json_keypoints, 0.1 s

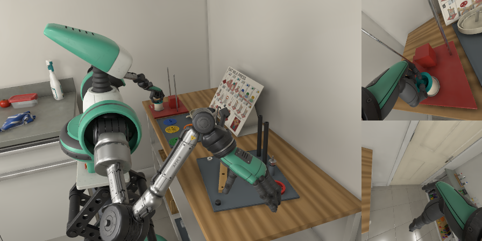R 334 -560 326, -1 0 -100, 77 -64 0, 96, tips 15 -12 123, 21 106 124, 4 106 125, -13 107 122, -28 104 102. L 356 739 61, 1 -2 -100, -92 -38 -1, 5, tips 17 -33 106, 18 -62 108, 6 -44 70, -10 -40 62, -22 -40 55. Base. Camera 58 -1062 816, 21 87 -44, 96 -28 -8
{"right": {"points": [334.8, -560.4, 446.1, 289.4, -523.4, 326.4, 378.6, -597.6, 325.8], "thumb": [15.0, -12.0, 123.1], "index": [21.1, 105.7, 124.2], "middle": [4.0, 106.3, 125.3], "ring": [-12.5, 106.7, 121.6], "little": [-28.1, 104.4, 102.2]}, "left": {"points": [354.8, 741.1, 181.4, 344.8, 734.4, 61.3, 368.0, 744.1, 61.5], "thumb": [17.4, -32.8, 105.9], "index": [17.8, -61.9, 107.9], "middle": [6.3, -44.0, 69.5], "ring": [-9.8, -40.4, 61.6], "little": [-21.7, -39.9, 55.2]}, "base": [0.0, 0.0, 0.000]}

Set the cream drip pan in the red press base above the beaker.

{"right": {"points": [334.9, -560.6, 446.0, 289.5, -523.5, 326.3, 378.7, -597.7, 325.7]}, "left": {"points": [354.9, 741.1, 189.2, 345.0, 734.5, 69.1, 368.0, 744.1, 69.3], "thumb": [17.4, -32.7, 105.9], "index": [18.1, -61.1, 107.8], "middle": [6.3, -43.7, 71.3], "ring": [-9.8, -40.4, 63.5], "little": [-21.4, -39.6, 56.8]}}
